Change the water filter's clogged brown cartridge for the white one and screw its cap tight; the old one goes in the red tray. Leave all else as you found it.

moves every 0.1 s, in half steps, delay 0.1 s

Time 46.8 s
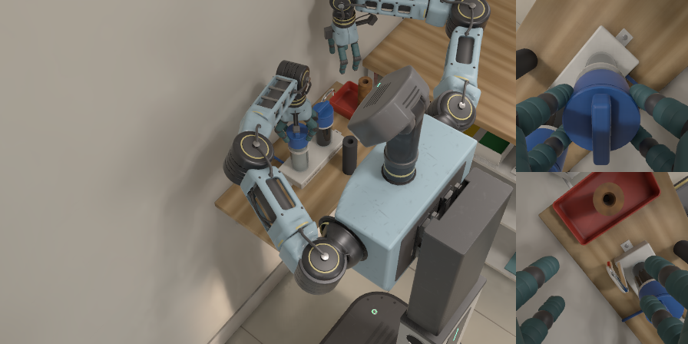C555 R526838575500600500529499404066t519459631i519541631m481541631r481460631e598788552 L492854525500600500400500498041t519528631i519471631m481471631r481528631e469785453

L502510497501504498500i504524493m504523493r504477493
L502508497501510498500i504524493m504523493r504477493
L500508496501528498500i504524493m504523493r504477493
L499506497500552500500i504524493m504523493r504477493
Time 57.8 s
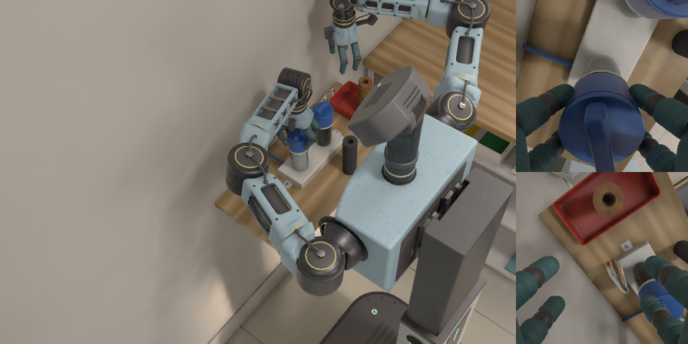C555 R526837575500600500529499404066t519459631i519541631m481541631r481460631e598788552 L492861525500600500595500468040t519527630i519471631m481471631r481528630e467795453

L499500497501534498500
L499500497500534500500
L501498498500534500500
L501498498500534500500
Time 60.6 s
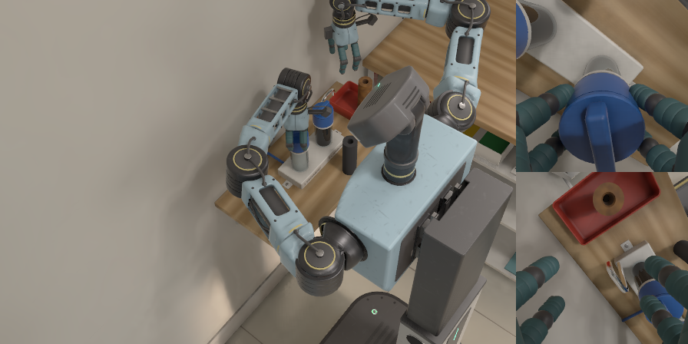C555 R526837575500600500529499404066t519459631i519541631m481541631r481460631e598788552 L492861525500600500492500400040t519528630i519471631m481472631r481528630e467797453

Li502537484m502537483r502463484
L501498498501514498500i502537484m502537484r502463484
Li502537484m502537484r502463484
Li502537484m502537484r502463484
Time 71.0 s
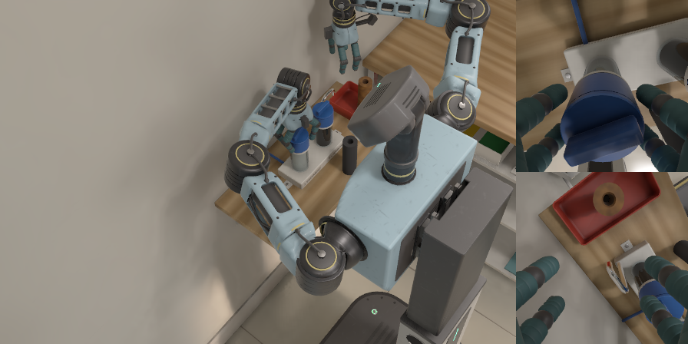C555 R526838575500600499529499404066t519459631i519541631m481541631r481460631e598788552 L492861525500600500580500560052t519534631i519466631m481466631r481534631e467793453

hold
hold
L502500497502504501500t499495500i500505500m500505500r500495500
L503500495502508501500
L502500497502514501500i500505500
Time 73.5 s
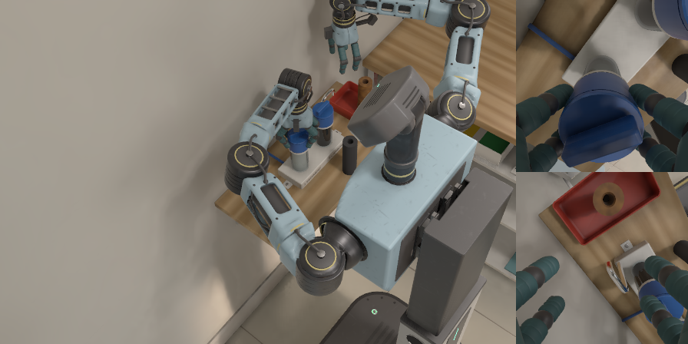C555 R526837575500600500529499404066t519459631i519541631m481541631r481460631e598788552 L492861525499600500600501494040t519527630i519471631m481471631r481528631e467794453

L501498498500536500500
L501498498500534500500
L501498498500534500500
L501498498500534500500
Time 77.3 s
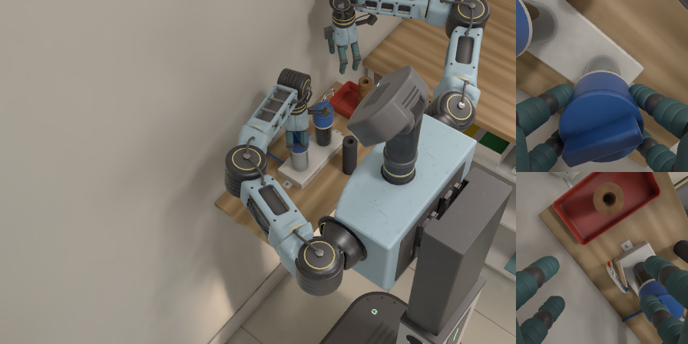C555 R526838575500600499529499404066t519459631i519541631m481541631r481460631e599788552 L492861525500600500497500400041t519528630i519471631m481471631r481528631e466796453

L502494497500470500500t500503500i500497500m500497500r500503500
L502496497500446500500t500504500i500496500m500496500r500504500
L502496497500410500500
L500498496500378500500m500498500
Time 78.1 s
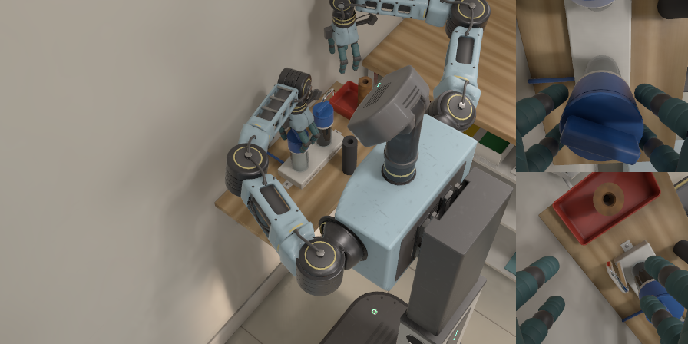C555 R526838575500600499528499404066t519459631i519541631m481541631r481460631e598788552 L492861525499600500579501439050t520533630i519466631m481466631r481533631e467795453

L502498497501342498500i500499500m500499500r500502500
L500498496501344498500t499502501e503488502
L499498497500358500500
L500498496500378500500
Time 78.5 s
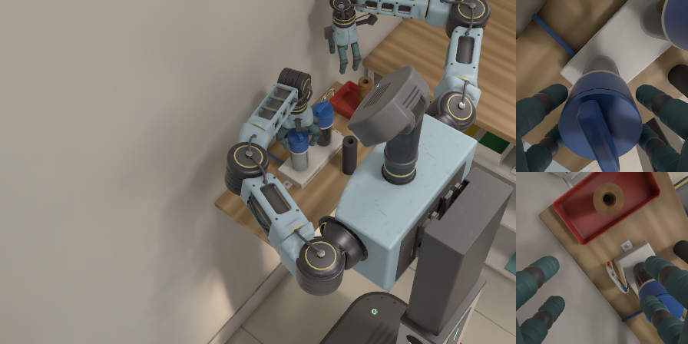C555 R526838575500600500529499404066t519459631i519541631m481541631r481460631e598788552 L493861525500600500600500510052t519534630i519466631m481466631r481534631e467794453

L499498497500416500500
L500500496
hold
hold
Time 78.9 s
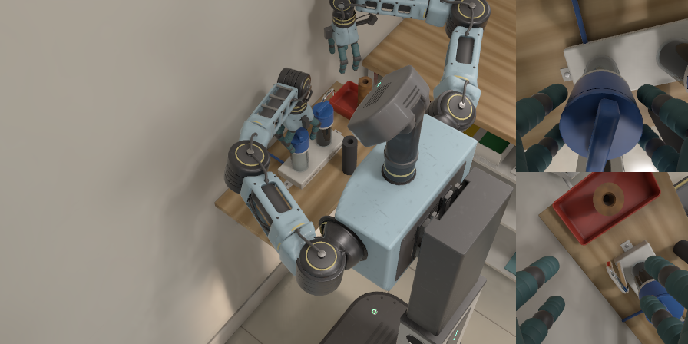C555 R526838575500600499529499404066t519459631i519541631m481541631r481460631e598788552 L492861525500600500580500560053t518535631i519465631m481466631r481535631e467793453

hold
hold
L501498498502504501500t500495500i500505500m500505500r500495500
L501500498502508501500
L501500498500514500500t500495500i500505500m500505500
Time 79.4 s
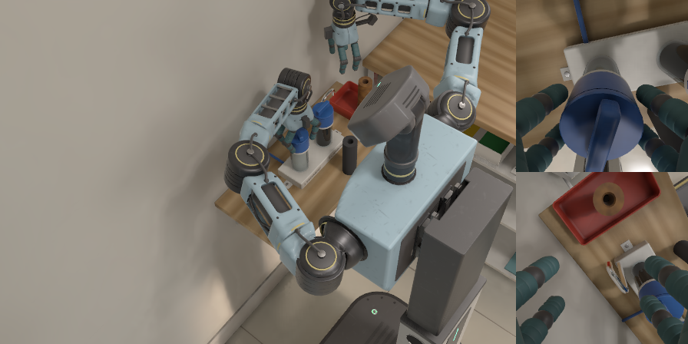C555 R526838575500600499529499404066t519459631i519541631m481541631r481460631e598788552 L492861525500600500579500561052t518534631i519466631m481466631r481534631e467793453

L500500496500520500500t500495500i500501500m500501500r500495500
L500500496500524500500t500496499i500507499m500506499r500494499
L500500496500526500500t500486496i500522494m500522494r500479494
L500498496500526500500t500477492i500536487m500535487r500466487
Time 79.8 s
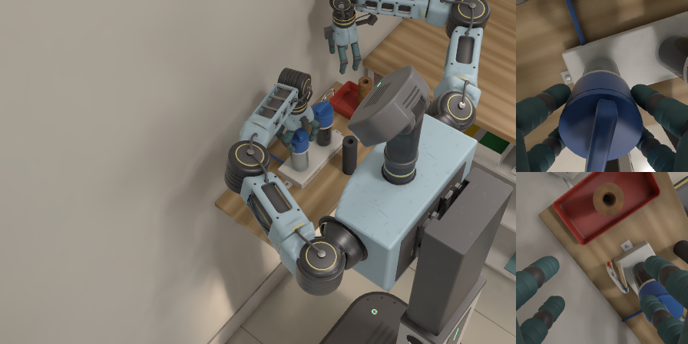C555 R526838575500600499529499404066t519459631i519541631m481541631r481460631e598788552 L492861525500600500585500552045t519529631i519469631m481469631r481530631e467793453

L500498496500526500500t500474490i500539483m500539483r500463484
L500498496500526500500m500538484
L499498497500526500500t499476492
L499498497500526500500m500537484
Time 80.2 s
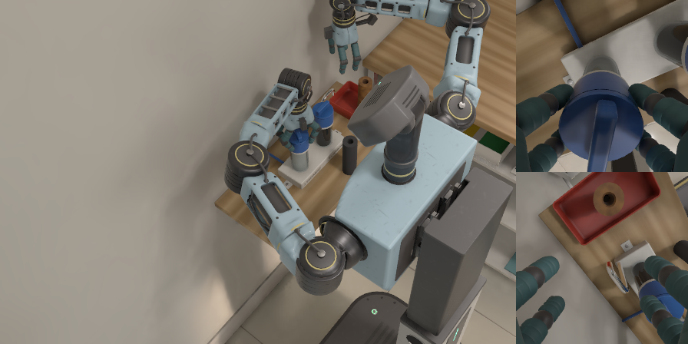C555 R526838575500600499529499404066t519459631i519541631m481541631r481460631e598788552 L492861525500600500591500541040t520527630i519471631m481471631r481528630e467793453

L499498497502526501500
L501498498502526501500
L501498498502526501500
L499498497501528498500
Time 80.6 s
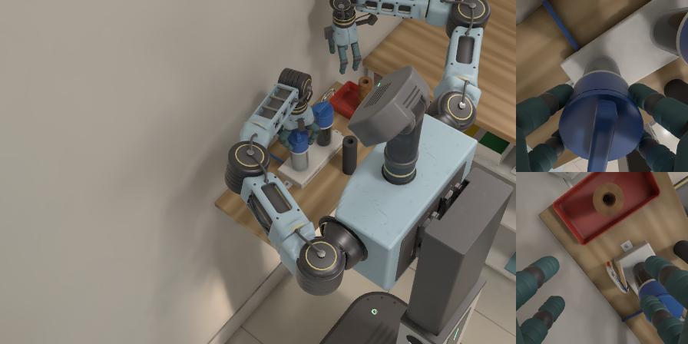C555 R526837575500600500529500404066t519459631i519541631m481541631r481460631e598788552 L492861525499600500596501529040t520527630i519471631m481472631r481528630e467794453

L499498497501532498500
L499498497500528500500
L501498498500522500500
L501498498500516500500
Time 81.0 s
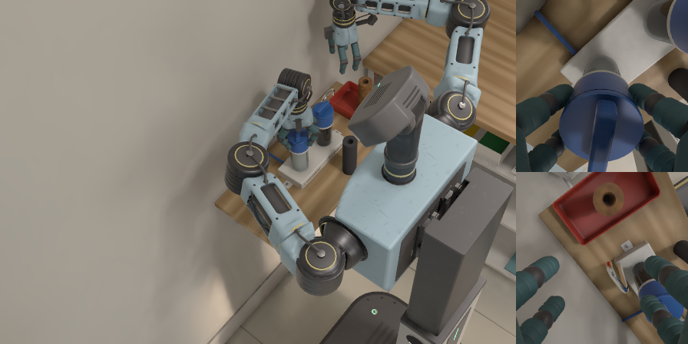C555 R526838575500600500529499404066t519459631i519541631m481541631r481460631e598788552 L492861525500600500599500513040t520527630i519471631m481472631r481528630e467794453

L501498498500514500500
L501498498502514501500
L501498498502514501500
L501496498501516498500
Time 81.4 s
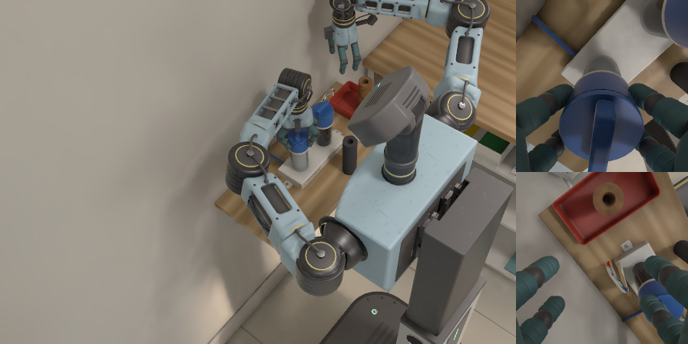C555 R526837575500600500529500404066t519459631i519541631m481541631r481460631e598788552 L492861525499600500600501507040t520527630i519471631m481472631r481528630e467794453

L501498498500498500500
hold
hold
hold
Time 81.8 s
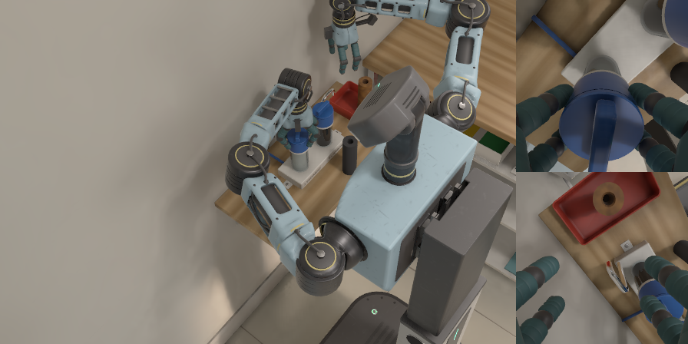C555 R526837575500600500529500404066t519459631i519541631m481541631r481460631e598788552 L492861524499600500600501507040t520527630i519471631m481472631r481528630e467794453

hold
Lt499486496i501524493m501523493r501477493
L501496498t500498499i500504499m500504499r500496499
L501494498t500502500i500498500m500498500r500502500
L501490498t500504500i500496500m500496500r500504500
L501472498t500508500i500493500m500493500r500507500
L500450496t499522500i500479500m500479500r500521500
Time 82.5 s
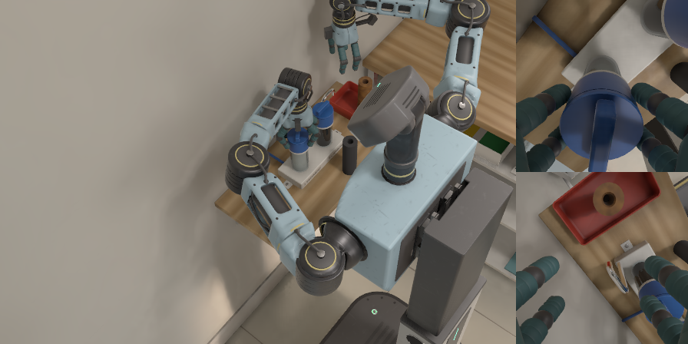C555 R526838575500600499529499404066t519459631i519541631m481541631r481460631e598788552 L492861525499600500600501507045t520530630i519468631m481469631r481531631e467794453

L501418494t499522501i500479500m500474499r500525500
L502394488i500484500m500482500r500518500
L507380467t499506500m500492500r500508500
L513384441
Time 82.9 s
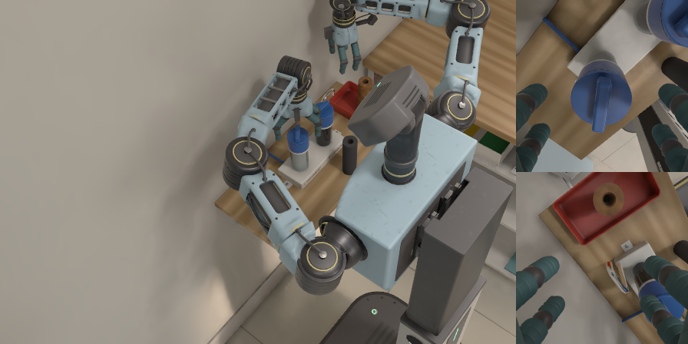C555 R526838575500600499528499404066t519459631i519541631m481541631r481460631e598788552 L493848524499600500600501507088t519553631i519448631m481446631r481553631e467789452

L521404413m500501500
L524428396499500497500
L523450401
L519468421
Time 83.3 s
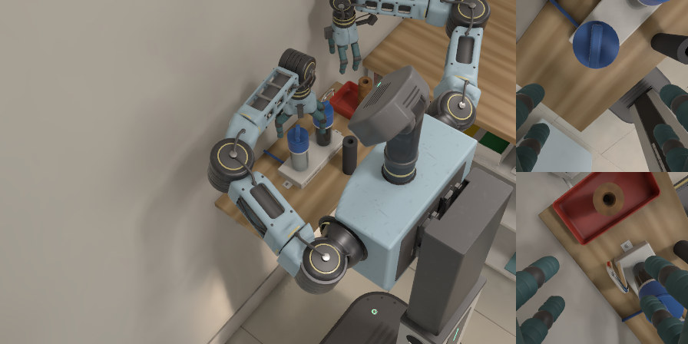C555 R526838575500600499529499404066t519459631i519541631m481541631r481460631e598788552 L496833512500600501600500506089t519553631i519447631m481447631r481553631e460780445

L512482450
hold
L502498488
hold
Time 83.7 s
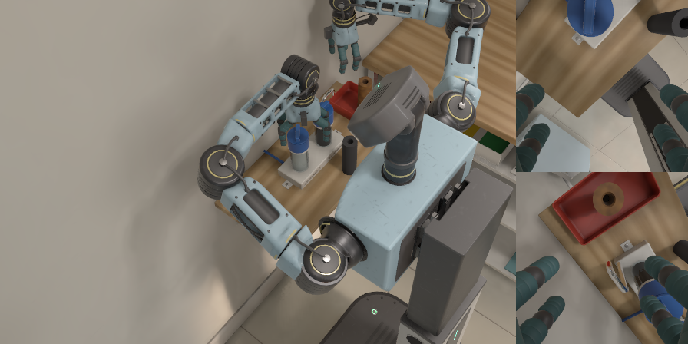C555 R526838575500600499529499404066t519459631i519541631m481541631r481460631e598788552 L497830504500600501600500507089t519553631i519447631m481447631r481553631e456777439

hold
hold
hold
hold
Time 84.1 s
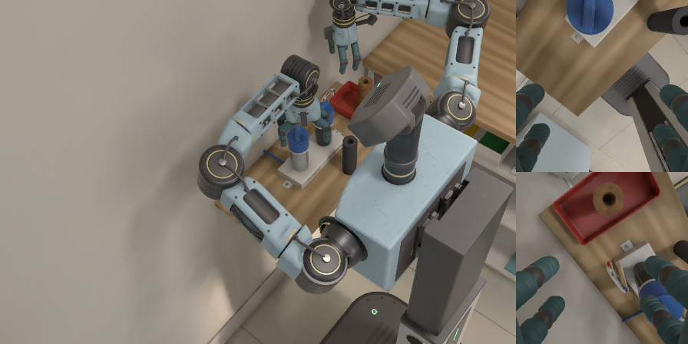C555 R526838575500600500529499404066t519459631i519541631m481541631r481460631e598788552 L497830504500600500600500507089t519553631i519447631m481447631r481553631e456777439

hold
hold
hold
hold
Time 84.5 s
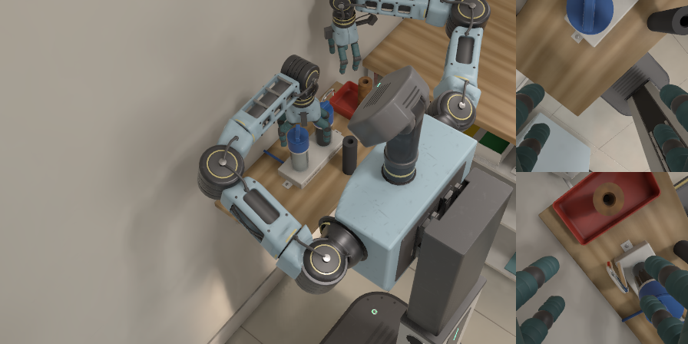C555 R526838575500600499529499404066t519459631i519541631m481541631r481460631e598788552 L498830504500600500600500507089t519553631i519447631m481447631r481553631e456777439

done
